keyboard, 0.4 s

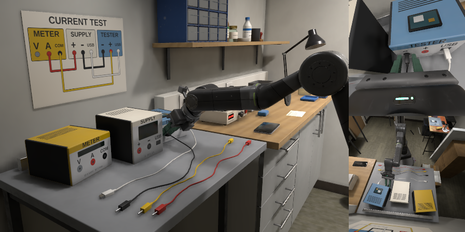R -31 317 1059, -61 66 44, 68 14 72, 27. Camera 369, 0 24 97, 100 2 0

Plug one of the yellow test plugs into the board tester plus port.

> d21 r25 s5 i1 e5 z11
